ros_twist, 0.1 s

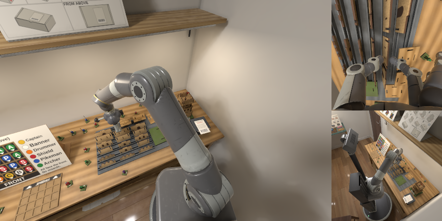R 490 440 928, -1 -1 -100, 95 31 -1, 15, tips 0 -20 176, 30 125 157, 0 18 178, -30 125 157. Base. Camera 17 151 1644, 64 -5 -77, -8 -100 0

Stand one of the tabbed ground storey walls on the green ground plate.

twist: {linear: {x: -0.002, y: 0.005, z: -0.015}, angular: {x: 0.00, y: 0.00, z: 0.00}}
gripper: {position: 0.015}
thumb: {thumb_x: 0.000, thumb_y: 0.000, thumb_z: 0.000}
index: {index_x: 0.000, index_y: 0.000, index_z: 0.000}
middle: {middle_x: 0.000, middle_y: 0.000, middle_z: 0.000}
ring: {ring_x: 0.000, ring_y: 0.000, ring_z: 0.000}
cmd_vel: {linear: {x: 0.000, y: 0.000}, angular: {z: 0.00}}
